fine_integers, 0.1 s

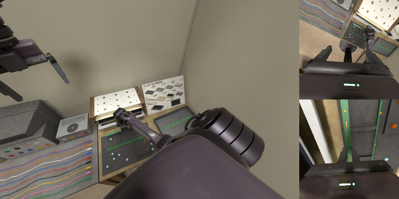R 523 -168 52, 0 0 -100, -93 38 0, 15. L 513 25 603, 0 0 -100, 0 -100 0, 110. Base. Head -43 47. Camera 116 -55 805, 50 -46 -73, -68 -73 0
52322,-16786,5203,17491,-26091,76,1482,51276,2455,60342,-31397,4,39,11000,0,0,0,-7476,8210

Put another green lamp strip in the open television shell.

49646,-19815,6921,17595,-25987,44,981,51189,2497,60376,-31387,3,40,11000,17,-11,-1,-7462,8209
